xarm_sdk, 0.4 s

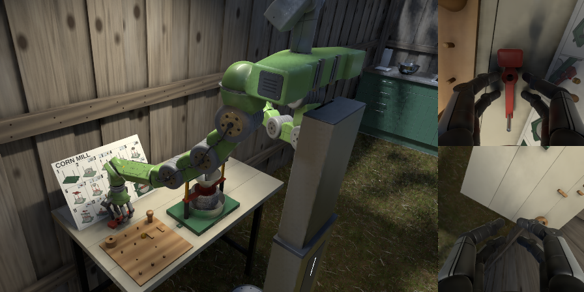R 459 -377 290, 8 -12 -99, 82 57 0, 19, tips 18 -18 146, 18 18 146, -18 18 146, -18 -18 146. L 578 316 11, 0 0 -100, 98 22 0, 37, tips 19 26 146, 18 -27 147, -18 -26 147, -18 27 147. Base. Camera -387 857 932, 56 -69 -46, -75 -66 7
right.set_servo_cartesian([458.7, -377.2, 290.2, -180.0, 8.0, 124.6])
right.set_gripper_position(131)
right.move_thumb(18.2, -17.8, 146.3)
right.move_index(18.4, 17.6, 146.3)
right.move_middle(-18.4, 17.8, 146.0)
right.move_ring(-18.4, -17.6, 146.5)
left.set_servo_cartesian([578.5, 315.5, 11.2, -179.9, 0.1, 102.8])
left.set_gripper_position(247)
left.move_thumb(18.7, 26.1, 146.3)
left.move_index(18.4, -26.5, 146.7)
left.move_middle(-18.4, -26.3, 146.5)
left.move_ring(-18.4, 26.8, 146.6)
base.move(0.0, 0.0, 0.0)

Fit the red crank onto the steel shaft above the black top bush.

right.set_servo_cartesian([458.5, -377.2, 290.3, -180.0, 8.0, 124.6])
right.set_gripper_position(133)
right.move_thumb(18.2, -17.9, 146.3)
right.move_index(18.4, 17.9, 146.3)
right.move_middle(-18.4, 18.0, 146.1)
right.move_ring(-18.4, -18.0, 146.4)
left.set_servo_cartesian([577.0, 315.0, 11.4, -180.0, 0.1, 102.8])
left.set_gripper_position(188)
left.move_thumb(18.7, 22.1, 146.3)
left.move_index(18.4, -21.5, 146.7)
left.move_middle(-18.4, -21.3, 146.5)
left.move_ring(-18.4, 21.8, 146.6)
base.move(0.2, 0.0, 0.0)
